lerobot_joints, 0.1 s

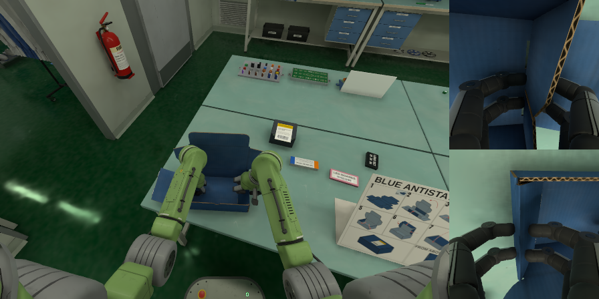R joints -12 -26 60 71 44 -113 -39, 472 -88 886, 19 16 -97, 1 99 16, 15, tips 19 -18 126, 18 13 123, -18 8 121, -18 -18 127. L joints -13 -8 48 56 33 -119 -39, 491 139 829, 1 13 -99, 1 99 13, 0, tips 18 10 129, 18 -4 128, -18 -6 128, -18 9 129. Torso joints 770. Base. Head 0 52. Camera 105 -3 1610, 62 0 -78, 0 -100 0
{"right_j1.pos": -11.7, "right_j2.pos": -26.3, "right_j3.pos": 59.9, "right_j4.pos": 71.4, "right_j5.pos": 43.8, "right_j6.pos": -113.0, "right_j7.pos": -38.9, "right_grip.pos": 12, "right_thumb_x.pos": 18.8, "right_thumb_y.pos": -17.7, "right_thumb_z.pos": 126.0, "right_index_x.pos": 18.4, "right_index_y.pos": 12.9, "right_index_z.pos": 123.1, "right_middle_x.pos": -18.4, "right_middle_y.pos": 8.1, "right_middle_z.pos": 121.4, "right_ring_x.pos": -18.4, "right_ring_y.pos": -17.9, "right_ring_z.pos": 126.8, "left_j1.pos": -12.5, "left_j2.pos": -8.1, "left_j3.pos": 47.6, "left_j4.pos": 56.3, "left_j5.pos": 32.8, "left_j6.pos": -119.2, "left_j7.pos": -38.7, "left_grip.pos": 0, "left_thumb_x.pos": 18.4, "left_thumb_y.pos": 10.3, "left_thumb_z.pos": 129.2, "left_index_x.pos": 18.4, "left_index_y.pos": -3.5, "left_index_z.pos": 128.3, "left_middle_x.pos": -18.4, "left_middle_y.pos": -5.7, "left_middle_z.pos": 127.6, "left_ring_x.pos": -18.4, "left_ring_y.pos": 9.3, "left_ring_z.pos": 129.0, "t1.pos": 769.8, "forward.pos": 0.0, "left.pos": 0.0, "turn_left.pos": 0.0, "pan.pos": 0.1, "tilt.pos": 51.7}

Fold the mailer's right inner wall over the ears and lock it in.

{"right_j1.pos": -17.7, "right_j2.pos": -28.9, "right_j3.pos": 57.3, "right_j4.pos": 75.9, "right_j5.pos": 31.1, "right_j6.pos": -107.4, "right_j7.pos": -36.7, "right_grip.pos": 10, "right_thumb_x.pos": 18.8, "right_thumb_y.pos": -16.2, "right_thumb_z.pos": 127.6, "right_index_x.pos": 18.4, "right_index_y.pos": 13.5, "right_index_z.pos": 127.7, "right_middle_x.pos": -18.4, "right_middle_y.pos": 11.2, "right_middle_z.pos": 126.0, "right_ring_x.pos": -18.4, "right_ring_y.pos": -11.3, "right_ring_z.pos": 125.2, "left_j1.pos": -12.8, "left_j2.pos": -7.3, "left_j3.pos": 46.1, "left_j4.pos": 55.2, "left_j5.pos": 31.8, "left_j6.pos": -118.0, "left_j7.pos": -38.9, "left_grip.pos": 0, "left_thumb_x.pos": 18.4, "left_thumb_y.pos": 5.0, "left_thumb_z.pos": 126.7, "left_index_x.pos": 18.4, "left_index_y.pos": 2.9, "left_index_z.pos": 124.5, "left_middle_x.pos": -18.4, "left_middle_y.pos": 2.1, "left_middle_z.pos": 124.9, "left_ring_x.pos": -18.4, "left_ring_y.pos": -2.0, "left_ring_z.pos": 124.5, "t1.pos": 768.9, "forward.pos": -0.2, "left.pos": 0.1, "turn_left.pos": 0.0, "pan.pos": 0.2, "tilt.pos": 51.7}
